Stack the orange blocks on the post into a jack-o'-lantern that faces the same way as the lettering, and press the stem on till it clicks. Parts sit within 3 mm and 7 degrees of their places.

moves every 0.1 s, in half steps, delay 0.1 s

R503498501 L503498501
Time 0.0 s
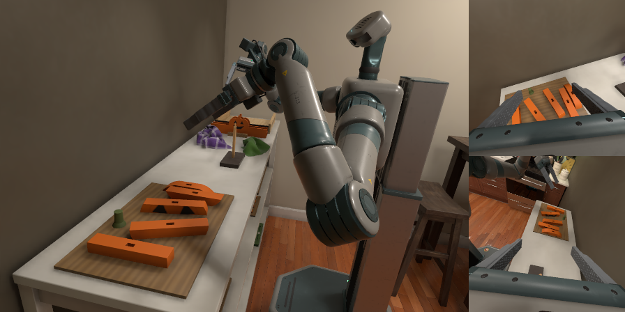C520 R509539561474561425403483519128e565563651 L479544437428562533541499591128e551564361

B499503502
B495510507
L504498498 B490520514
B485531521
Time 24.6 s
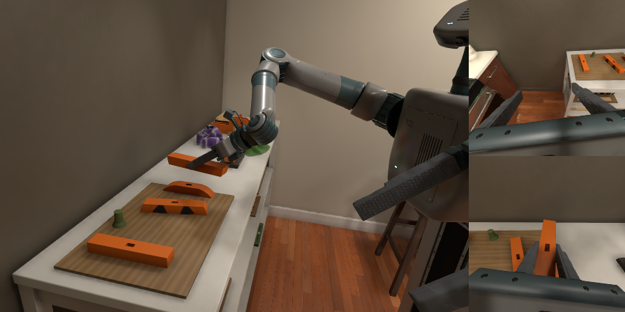C520 R472588473427557537546500589040e536510522 L538544310421562506506498600128e632564264

R542462630500550500500e526482546
R542462630502550499500e527486547
R544464629502550499500e527490549
R544464629500548500500e530492550
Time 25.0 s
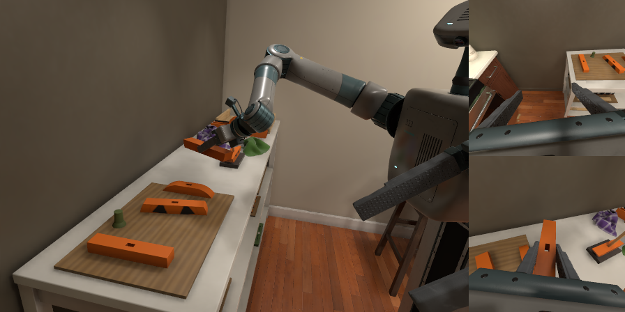C520 R478582495441557556569500572040e541506531 L538544310421562506506498600128e632564264

R544464629500548500500e533490551
R544462629500548500500
R545464627502548499500
R547466626503550501500
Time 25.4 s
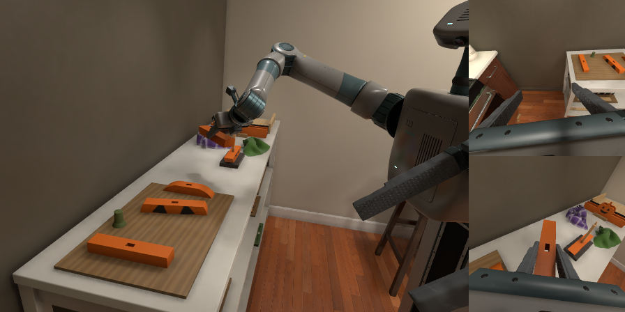C520 R485576517459558571587500550040e547504541 L538544310421562506506498600128e632564264

R546470624503548501500
R546474624500548500500e535500546
R547482626500548500500
R548488625500548500500
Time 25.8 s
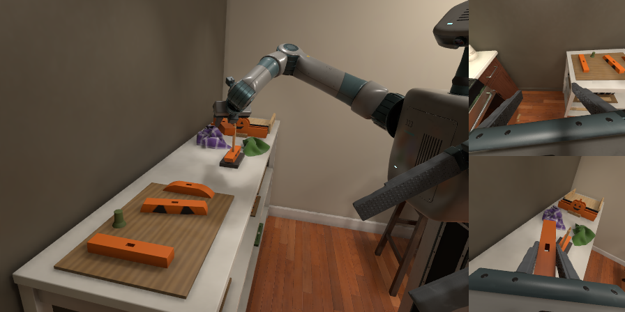C520 R492571539481557580597500523040e553505550 L538544310421562506506498600128e632564264

R548494623500548500500
R546498619502546499500
R541502607502540499500e523512529
R536506589502534499500e517508521
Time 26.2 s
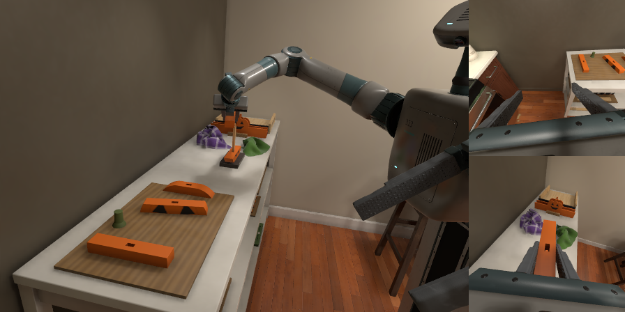C520 R500569560505558581600500494040e559507558 L538544310421562505506498600128e632564264

R525512565501522502500e513508516
R519520546e511510515
R511518526e504512509
hold
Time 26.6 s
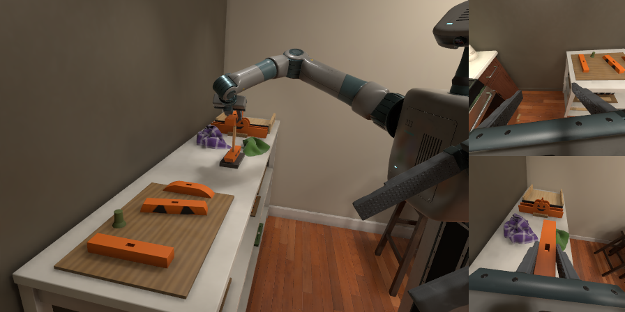C520 R504572573518557580598500478040e562509562 L538544310421562505506498600128e632564264

hold
hold
hold
hold
hold
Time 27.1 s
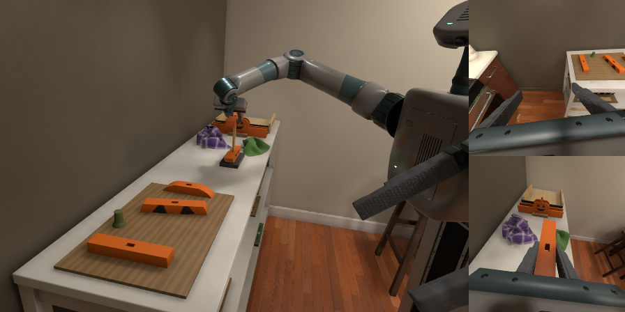C520 R505573575518557580598500478040e563510563 L538544310421562505506498600128e632564264

R503500501
R504504498
R504508498
R504512498
R502512499
R502512499
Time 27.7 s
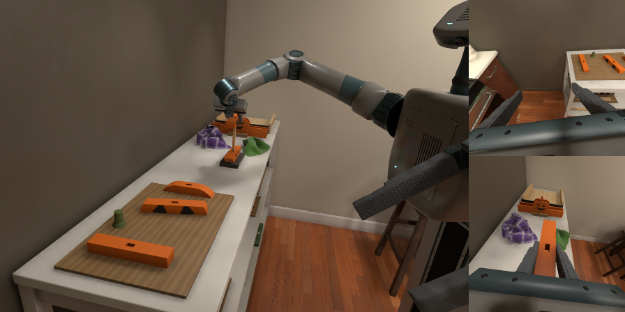C520 R505575574518557580598500478040e562510563 L538544310421562505506498600128e632564264

R502512499
R503512501
R503512501
R503512501
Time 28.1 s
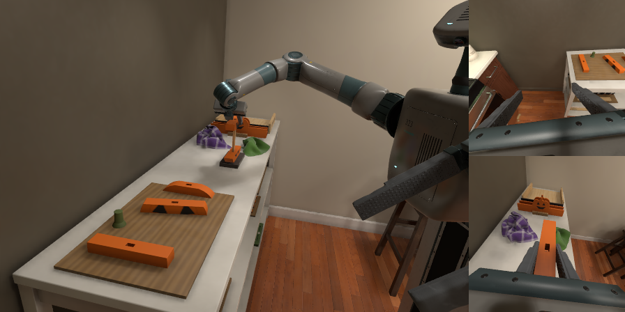C520 R505577574518557580598500478040e562512563 L538544310421562505506499600128e632564264

R503508501
hold
hold
hold
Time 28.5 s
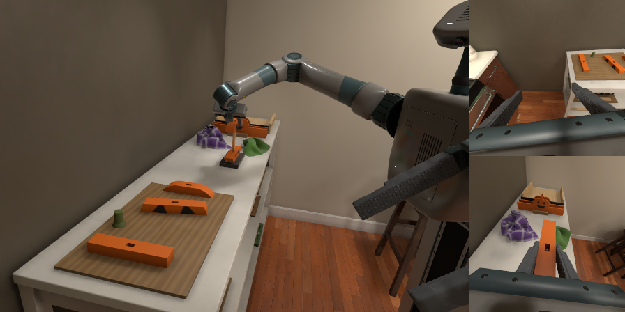C520 R505579574518557580598500478040e561512563 L538544310421562505506499600128e632564264

R502520499
R502544499
R503570501
R501586502
R503592501500500500500e476542489
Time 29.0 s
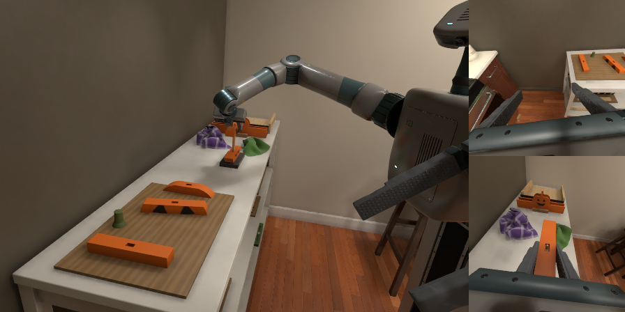C520 R505585574518557580598500478040e560516563 L538544310421562505506498600128e632564264

R503592501
R502578499
R502564499
R502544499
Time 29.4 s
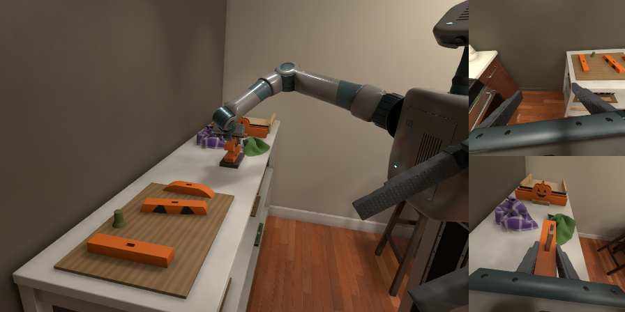C520 R505601574518557580598500478040e556523561 L538544310421562505506498600128e632564264

R504530500
R503514501
R503506501500500500522
hold
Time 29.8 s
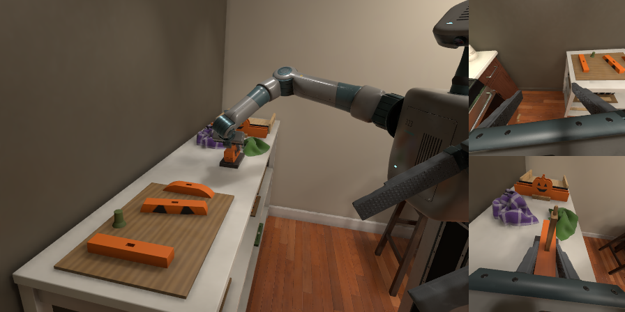C520 R505608574518557580598500478040e555527561 L538544310421562505506499600128e632564264

hold
hold
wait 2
R499484481
R494470459
